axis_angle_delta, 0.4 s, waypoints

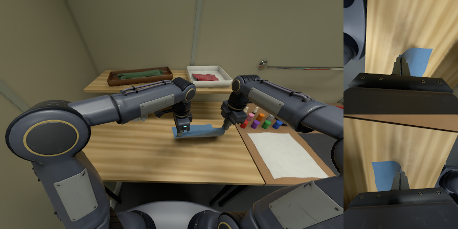R 431 -266 129, 0 0 -100, -99 -17 0, 2. L 389 -37 134, 1 0 -100, 98 18 1, 2. Base. Head 0 42. Camera 56 -1 550, 74 0 -67, 0 -100 0

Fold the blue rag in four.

right position: -2.6 2.7 6.6; rotation: 0.01 0.07 1.00 6.4; gripper: 0.5
left position: -5.3 2.1 6.5; rotation: 0.00 0.03 1.00 6.4; gripper: 0.5
base: 0.0 0.0 0.0
head: 0.0 0.1
